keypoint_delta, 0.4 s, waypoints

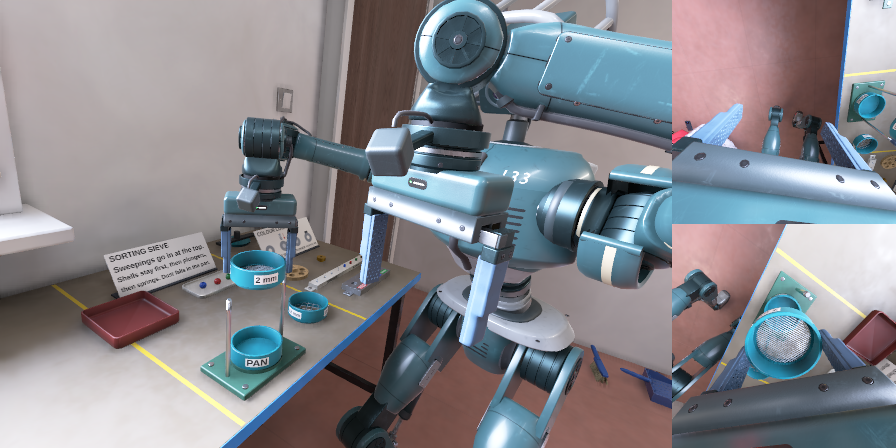R -108 247 554, 0 100 1, -98 0 -22, 91. L 89 148 295, 0 100 0, -61 0 79, 110. Base. Camera 439, 3 28 96, 100 -10 0

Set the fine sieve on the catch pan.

R502560498494501497505501500 L500500500 B500500500
